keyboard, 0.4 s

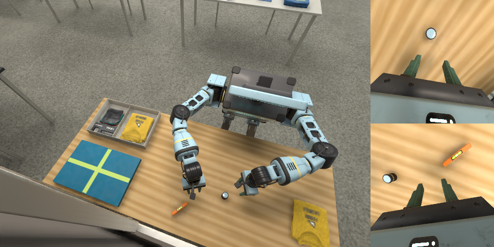R 27 1008 224, 4 98 -19, -99 1 -17, 45. L 276 1012 238, -20 98 -1, -6 0 100, 55. Base. Camera 1136, -2 84 54, 100 2 0

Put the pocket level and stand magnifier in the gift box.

R> a17 f13 s17 k2 e16 j1 x2 L> a12 f11 s3 k1 q5 j3
